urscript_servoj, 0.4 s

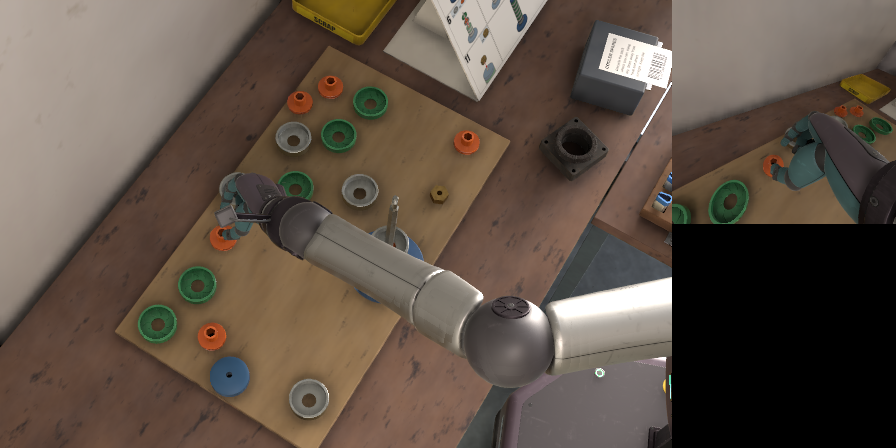R joints -22 85 -54 61 49 17 65, 793 -100 87, 46 16 -88, 32 -95 0, 19, tips 15 23 124, 15 71 126, 6 43 74, -10 40 66, -22 39 60. Torso joints 785. Camera 515 514 1500, 7 -41 -91, -98 -20 1
servoj([-0.3836, 1.4908, -0.9417, 1.0617, 0.8494, 0.2969, 1.1261])
rq_move(206)
set_thumb([0.015, 0.023, 0.124])
set_index([0.015, 0.071, 0.126])
set_middle([0.006, 0.043, 0.074])
set_ring([-0.010, 0.040, 0.066])
set_little([-0.022, 0.039, 0.060])
set_torso([0.785])

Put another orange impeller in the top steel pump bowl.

servoj([-0.3597, 1.5895, -0.9779, 0.9590, 0.8567, 0.3035, 1.2135])
rq_move(207)
set_index([0.016, 0.070, 0.125])
set_little([-0.021, 0.039, 0.060])
